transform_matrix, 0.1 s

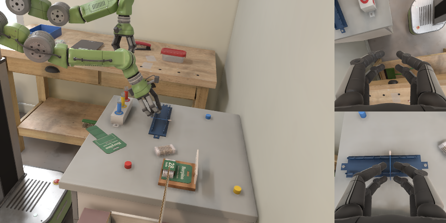R 711 -47 55, 58 0 -82, 1 -100 0, 14, tips 18 -15 147, 18 15 146, -18 15 147, -18 -15 147. L 496 245 176, 8 -14 -99, -97 22 -11, 25, tips 18 21 147, 18 -20 147, -18 -20 147, -18 20 147. Base. Camera 831 -1124 679, -5 87 -50, 99 13 11
right matrix: 0.818 0.009 0.575 0.711 0.009 -1.000 0.003 -0.047 0.575 0.003 -0.818 0.055; gripper: 0.014; thumb: 0.018 -0.015 0.147; index: 0.018 0.015 0.146; middle: -0.018 0.015 0.147; ring: -0.018 -0.015 0.147
left matrix: -0.236 -0.969 0.076 0.496 -0.965 0.224 -0.137 0.245 0.116 -0.106 -0.988 0.176; gripper: 0.025; thumb: 0.018 0.021 0.147; index: 0.018 -0.020 0.147; middle: -0.018 -0.020 0.147; ring: -0.018 0.020 0.147
base: 0.000 0.000 0.000

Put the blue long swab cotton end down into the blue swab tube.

right matrix: 0.817 0.017 0.576 0.712 0.012 -1.000 0.012 -0.047 0.576 -0.003 -0.817 0.042; middle: -0.018 0.015 0.146
left matrix: -0.238 -0.968 0.075 0.496 -0.964 0.227 -0.138 0.245 0.116 -0.105 -0.988 0.176; gripper: 0.026; index: 0.018 -0.021 0.147; middle: -0.018 -0.021 0.147; ring: -0.018 0.021 0.147
